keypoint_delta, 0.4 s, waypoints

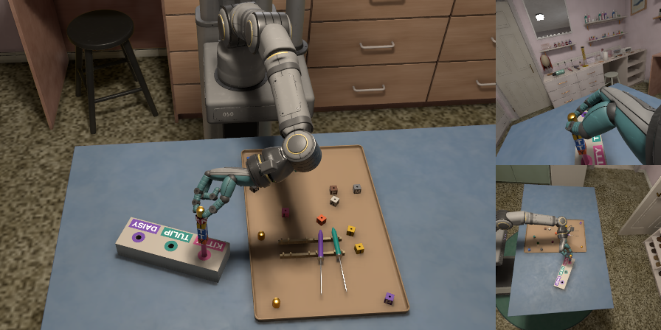R -84 836 701, -51 53 -68, -80 -1 60, 4, tips 14 28 104, 13 50 105, 5 38 53. Base. Camera 1852, 0 71 70, 100 0 0

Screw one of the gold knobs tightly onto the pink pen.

R499503503499493496505494490t500499500i500500500m500500500 B500500500
